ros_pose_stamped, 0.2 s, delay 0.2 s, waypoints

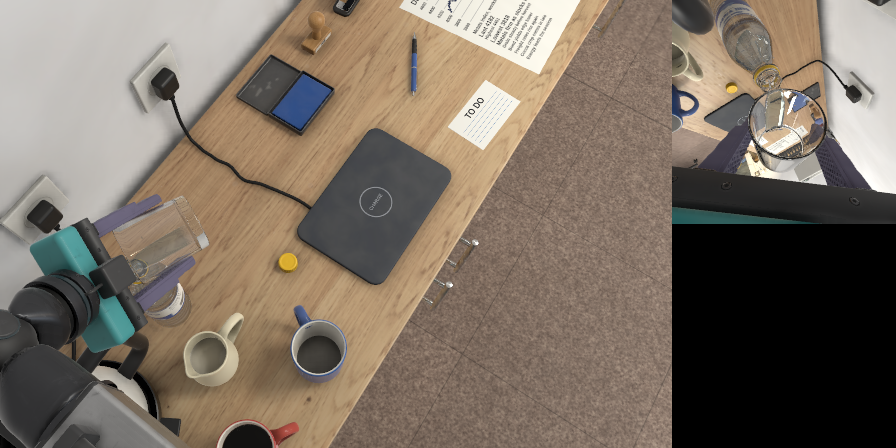R 708 342 246, 57 -46 -68, 82 28 50, 77. Camera 406 203 978, 35 -9 -93, -20 -98 2
pose: {position: {x: 0.7080, y: 0.3417, z: 0.2463}, orientation: {x: 0.599, y: 0.693, z: 0.015, w: 0.401}}
gripper: {position: 0.0768}

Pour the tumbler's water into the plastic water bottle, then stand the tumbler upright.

pose: {position: {x: 0.7075, y: 0.3436, z: 0.2496}, orientation: {x: 0.587, y: 0.690, z: 0.001, w: 0.423}}
gripper: {position: 0.0668}
